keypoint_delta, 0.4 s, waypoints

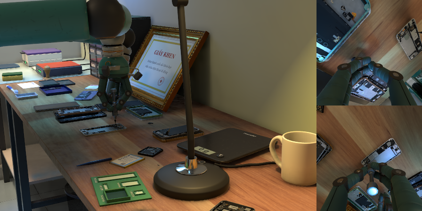R -133 314 1249, 0 100 0, -99 0 16, 4, tips 0 -10 145, 12 11 146, -12 12 146. L -161 357 1396, -20 95 -23, -34 -29 -90, 0, tips 0 6 145, 12 -4 146, -12 -3 146. Base. Camera 391, -1 25 97, 100 2 0

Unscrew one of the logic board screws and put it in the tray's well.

R498500498487500487513500512t500520490i500485493m500484493 L500500500t500498499i500502499m500502500 B500500500
